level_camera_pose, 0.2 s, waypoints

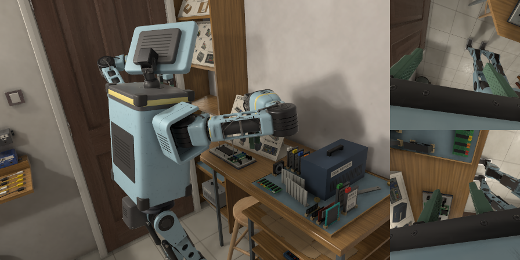R 208 598 1194, 0 100 0, -58 0 -81, 50. L -215 442 1670, 0 100 0, 58 0 -82, 110. Base. Camera 791, -4 39 92, 99 12 0
R552650548500600500442500419050 L446611668500600500558500418110 B500500500

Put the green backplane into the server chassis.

R556656540500600500430500428050
